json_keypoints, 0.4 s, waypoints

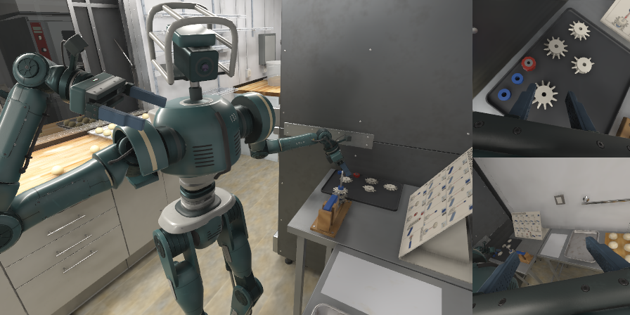R 230 -243 553, 67 64 -37, 67 -74 -8, 110. L 207 686 65, 46 34 -82, 61 -79 2, 50. Base. Camera 721 -463 677, -68 60 -41, 68 73 -5
{"right": {"points": [150.0, -320.0, 597.3, 187.0, -194.5, 558.6, 273.7, -290.8, 547.6]}, "left": {"points": [151.6, 644.8, 163.3, 228.1, 658.0, 65.4, 185.3, 713.0, 64.2]}, "base": [0.0, 0.0, 0.000]}

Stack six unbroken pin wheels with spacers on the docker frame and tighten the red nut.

{"right": {"points": [149.7, -320.3, 597.0, 186.8, -194.8, 558.3, 273.4, -291.1, 547.3]}, "left": {"points": [151.9, 653.6, 159.3, 227.3, 670.5, 61.1, 182.3, 723.7, 60.5]}, "base": [0.1, 0.0, 0.000]}
